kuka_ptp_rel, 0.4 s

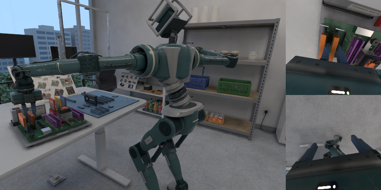R joints 93 134 -78 131 -82 102 -118, 140 -498 188, 1 1 -100, -91 -42 -1, 110. L joints 86 99 -96 60 96 -81 -34, 236 745 88, 1 0 -100, 11 -99 0, 21. Torso joints 312. Base. Camera -645 826 413, 72 -64 -28, -66 -75 3

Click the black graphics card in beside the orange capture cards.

L: PTP_REL {A1 1.45, A2 1.09, A3 8.75, A4 2.78, A5 -5.33, A6 -8.68, A7 2.16}
